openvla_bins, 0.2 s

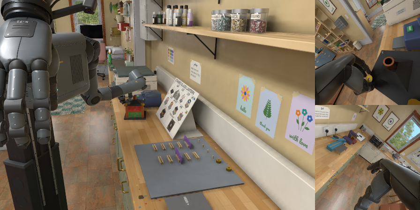R -161 16 357, -1 94 33, 19 32 -93, 96, tips 17 -13 122, 29 106 123, 6 107 125, -18 107 121. L -211 -20 1713, 1 94 33, 83 18 -52, 26, tips 17 -25 124, 25 -68 124, 6 -68 125, -13 -40 67. Base. Camera 660, 0 -95 -32

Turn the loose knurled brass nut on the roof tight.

128 128 128 128 128 128 255 128 128 128 128 128 128 128 128 128 128 128 128 128 128 128 128 118 125 69 128 128 128 128 128 128 128 128 128 128 128 128 128 128 128
